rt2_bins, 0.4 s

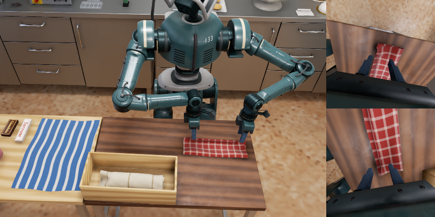R 342 -2 67, 10 6 -99, 99 -10 9, 45. L 372 216 66, 8 -8 -99, 99 -11 9, 45. Base. Camera 1245 -200 1171, -69 4 -72, 5 100 1

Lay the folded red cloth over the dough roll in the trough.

0 129 128 118 127 127 128 144 130 128 118 128 128 128 150 128 128 128
